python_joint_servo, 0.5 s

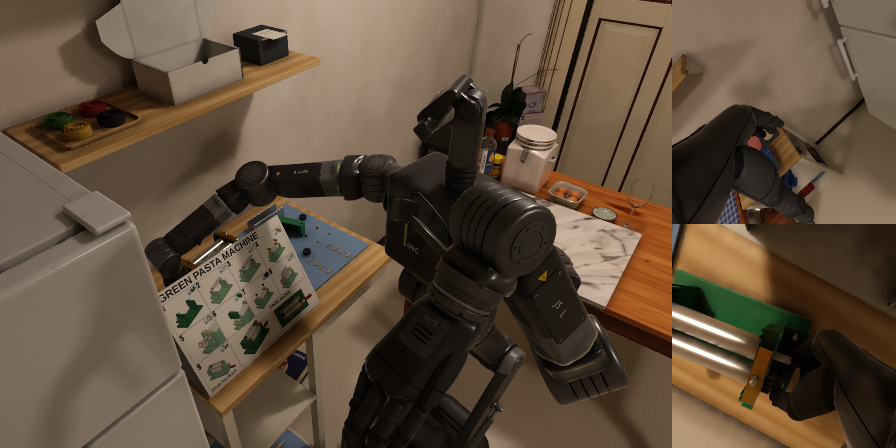R joints 77 53 -101 52 76 -81 -87, 444 -608 95, -13 -85 -52, -18 53 -83, 4, tips 16 34 124, 15 60 126, 7 45 63, -10 43 56, -22 42 51. L joints 114 36 -48 63 63 -114 17, 516 322 621, 0 0 -100, -100 0 0, 96, tips 15 12 123, 21 -106 124, 4 -106 125, -13 -107 122, -28 -104 102. Torso joints 361. Base. Camera 746 514 1090, -50 -62 -61, -77 63 -2
right.servo_j([1.352, 0.923, -1.769, 0.911, 1.328, -1.415, -1.523])
right.gripper.move(0.004)
right.move_thumb(0.016, 0.034, 0.124)
right.move_index(0.015, 0.060, 0.126)
right.move_middle(0.007, 0.045, 0.063)
right.move_ring(-0.010, 0.043, 0.056)
right.move_little(-0.022, 0.042, 0.051)
left.servo_j([1.983, 0.627, -0.839, 1.099, 1.095, -1.984, 0.296])
left.gripper.move(0.096)
left.move_thumb(0.015, 0.012, 0.123)
left.move_index(0.021, -0.106, 0.124)
left.move_middle(0.004, -0.106, 0.125)
left.move_ring(-0.013, -0.107, 0.122)
left.move_little(-0.028, -0.104, 0.102)
torso.move(0.361)
base.move(0.000, 0.000, 0.000)

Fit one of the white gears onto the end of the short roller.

right.servo_j([1.351, 0.925, -1.769, 0.913, 1.327, -1.414, -1.524])
right.gripper.move(0.011)
right.move_thumb(0.015, 0.029, 0.124)
right.move_index(0.014, 0.066, 0.126)
right.move_middle(0.007, 0.044, 0.063)
right.move_little(-0.021, 0.041, 0.051)
